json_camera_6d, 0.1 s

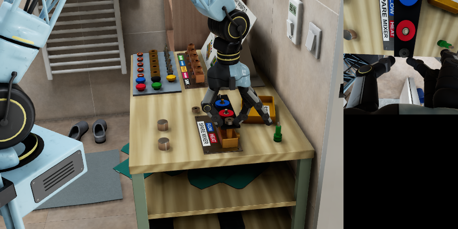R 159 13 1255, 6 88 48, 100 -8 3, 29, tips 0 -27 175, 30 107 171, 0 25 178, -30 108 170. Camera 724, -6 -88 -47
{"arm": {"position": [0.159, 0.013, 1.255], "rotation": [-0.068, -0.475, 0.877, 0.996, -0.083, 0.032], "gripper": 0.029, "thumb": [0.000, -0.027, 0.175], "index": [0.030, 0.107, 0.171], "middle": [0.000, 0.025, 0.178], "ring": [-0.030, 0.108, 0.170]}}

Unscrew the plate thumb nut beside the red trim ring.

{"arm": {"position": [0.149, 0.002, 1.281], "rotation": [-0.069, -0.473, 0.878, 0.996, -0.083, 0.033], "gripper": 0.031, "thumb": [0.000, -0.028, 0.176], "index": [0.030, 0.120, 0.161], "middle": [0.000, 0.025, 0.178], "ring": [-0.030, 0.121, 0.160]}}
